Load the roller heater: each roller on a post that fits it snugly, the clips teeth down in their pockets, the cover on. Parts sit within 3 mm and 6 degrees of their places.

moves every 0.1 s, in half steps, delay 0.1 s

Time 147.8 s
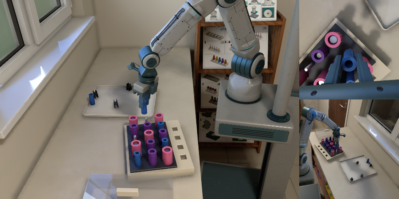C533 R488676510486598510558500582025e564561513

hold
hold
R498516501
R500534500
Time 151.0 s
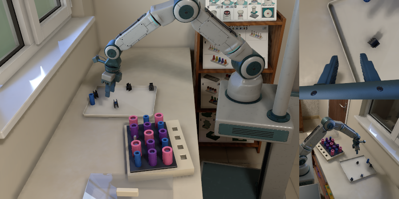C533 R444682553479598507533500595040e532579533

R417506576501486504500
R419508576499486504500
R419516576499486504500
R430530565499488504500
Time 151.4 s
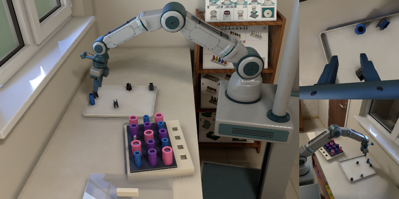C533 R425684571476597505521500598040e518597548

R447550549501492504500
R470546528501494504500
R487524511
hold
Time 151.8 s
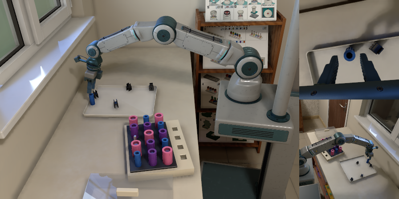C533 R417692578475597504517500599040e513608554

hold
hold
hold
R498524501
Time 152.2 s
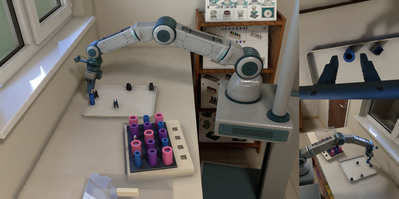C533 R417692578474597505517500599040e513609554

R496550499
R496558499
R498544501
R500524500
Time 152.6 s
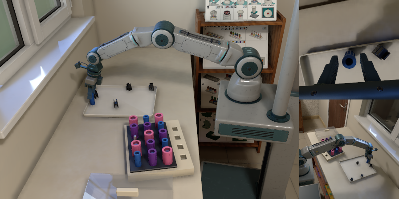C533 R416701578475597505517500599040e511614554

hold
hold
R502498499
hold
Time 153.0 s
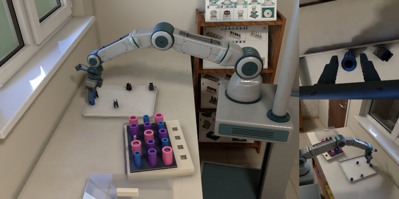C533 R416703578474597505517500599040e511615555

R500500500500500500480
hold
hold
hold
R500492500500500500493
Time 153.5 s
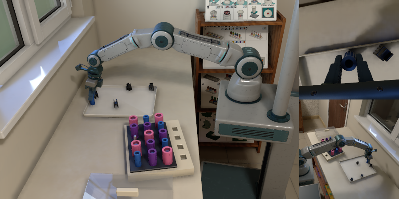C533 R416703578474597505517500599024e511615555

R500462500
R500424500500500500504
R502398495500492500500
R508392487500484500500
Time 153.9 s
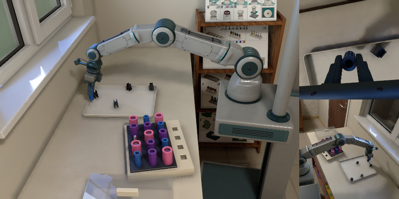C533 R416690578474596504515500599024e513608554

R522402467499478498500
R537418442499476498500
R550446419500474500500
R558470407500474500500
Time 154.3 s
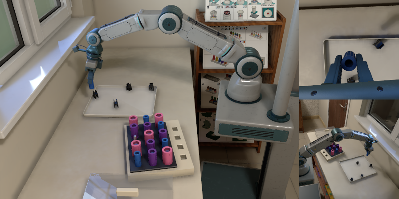C533 R422674569474597500500500600024e519597552

R561488404500472500500
R563496401499472498500
R563500401499472498500e542452464
R563500401500470500500
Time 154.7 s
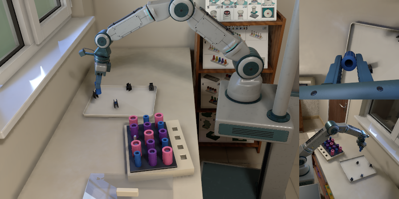C533 R434671549475597495480500598024e529582545

R563498401500470500500
R563498403499470498500
R563500403499470498500
R563500401500472500500
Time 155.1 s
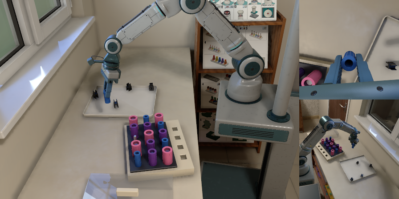C533 R447671528476597490459500591024e537573539

R563500401500472500500
R563498401500472500500
R563498403499472498500
R563500403499472498500
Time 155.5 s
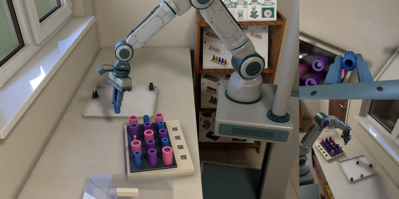C533 R460671507479597485442500581024e544568533

R563502403500474500500
R561506404500476500500
R553516417500478500500
R541528437499482498500
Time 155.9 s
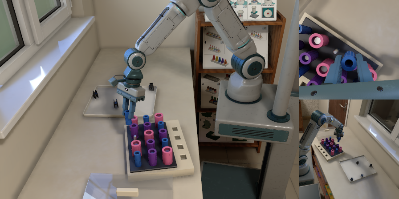C533 R473672486482597482427499569024e549566527

R524522466497490499500
R508508487
hold
hold
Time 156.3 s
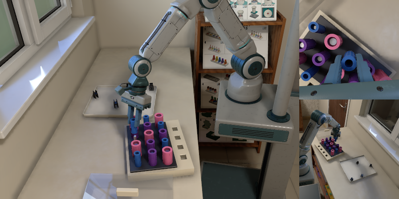C533 R477676480484597480423500564024e549566525

hold
hold
R501516504
R501532504
R501542504
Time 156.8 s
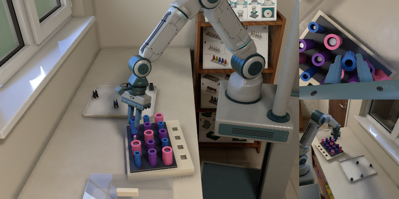C533 R477677480484597480423500564024e548567525

R501544502
R500552500
R500560500
R500548500
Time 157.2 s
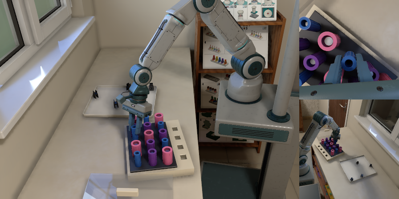C533 R477688481484597480423501564024e542572523

R500530500
R500512500
hold
hold
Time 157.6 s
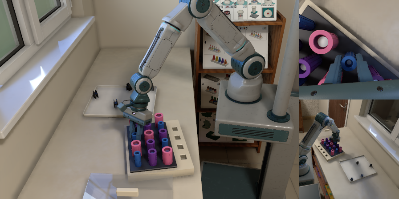C533 R477694481484597480423500564024e540574522

R500500500502500499513
hold
hold
hold
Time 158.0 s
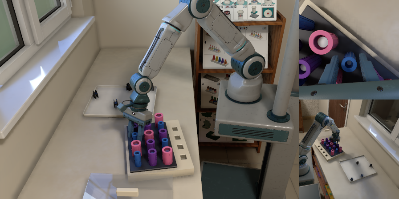C533 R477694480484597480423500564037e540574522

R501480502
R501446502
R504426522500502500500
R507434557502508499500
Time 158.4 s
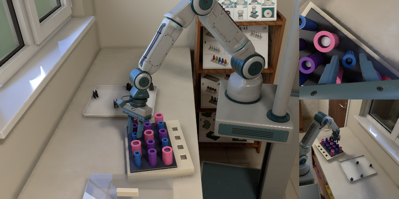C533 R478685482484597481424500565037e545569524

R511458590503512497500
R512480604503516497500
R512496610505518496500
R512504612504518494500
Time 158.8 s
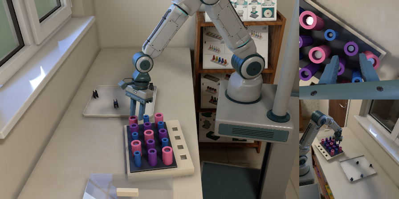C533 R480679500484597484430500571037e550564531

R514506612504518494500e514488529
R514504612504520494500
R514504610504520494500
R514506612504520494500
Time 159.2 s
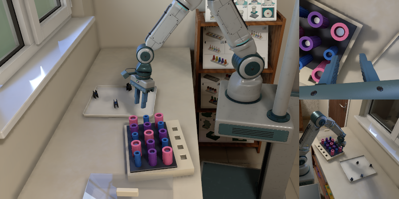C533 R483680526486598489442501581037e554561540

R512504612504520494500
R515504609504522494500
R514504612504522494500
R514504612504520494500
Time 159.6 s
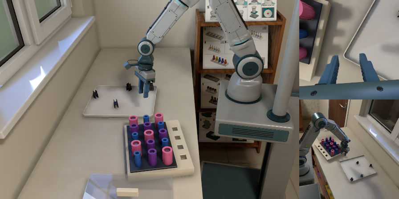C533 R486681546488599493453500589037e555561545

R514504612504520494500
R515506609504520492500
R514506610504520492500
R514504610502520493500
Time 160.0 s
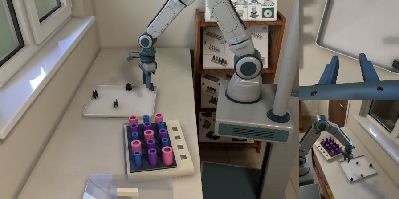C533 R490682572493600497469500595037e554563554

R515504609502520495500
R516504611502520495500
R515514607502520495500
R513528603502518493500
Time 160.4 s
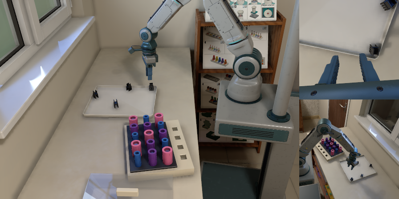C533 R493683593496600499481500598037e552565560

R511546585502514495500
R507562557501512496500
R506556528
R501530510
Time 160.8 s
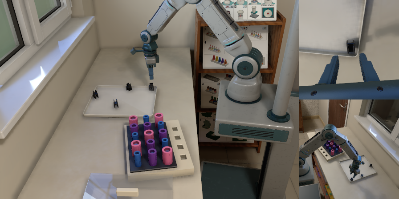C533 R495695608500600499491501600037e544574571

hold
hold
hold
R500500500500502500500
R500502500
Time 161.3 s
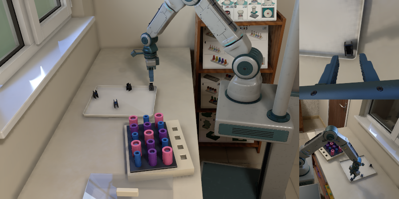C533 R495695609500600500491500600037e544574571

R499520498500500500500e486510496
R499538498
R499544496500498500500
R500536500
